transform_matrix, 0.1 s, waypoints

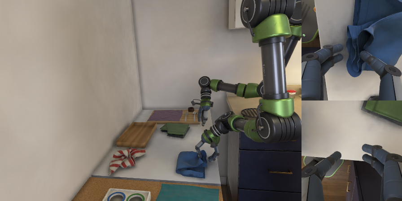R 503 -64 132, 16 7 -98, 70 -71 6, 42, tips 0 -30 145, 12 29 146, -12 29 146. L 359 140 36, 20 13 -97, 81 53 24, 34, tips 0 26 145, 12 -25 146, -12 -25 146. Base. Camera -167 997 644, 70 -66 -27, -71 -70 -9
right matrix: 0.699 0.698 0.158 0.503 0.696 -0.714 0.073 -0.064 0.164 0.058 -0.985 0.132; gripper: 0.042; thumb: 0.000 -0.030 0.145; index: 0.012 0.029 0.146; middle: -0.012 0.029 0.146
left matrix: -0.546 0.813 0.200 0.359 0.837 0.531 0.131 0.140 0.000 0.239 -0.971 0.036; gripper: 0.034; thumb: 0.000 0.026 0.145; index: 0.012 -0.025 0.146; middle: -0.012 -0.025 0.146
base: 0.000 0.000 0.000

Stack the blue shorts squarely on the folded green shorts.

right matrix: 0.707 0.690 0.157 0.503 0.689 -0.722 0.070 -0.064 0.161 0.059 -0.985 0.132; gripper: 0.043; thumb: 0.000 -0.031 0.146
left matrix: -0.547 0.811 0.209 0.341 0.837 0.529 0.139 0.130 0.002 0.251 -0.968 0.036; gripper: 0.041; thumb: 0.000 0.030 0.145; index: 0.012 -0.029 0.147; middle: -0.012 -0.029 0.147
base: 0.000 0.000 -0.001
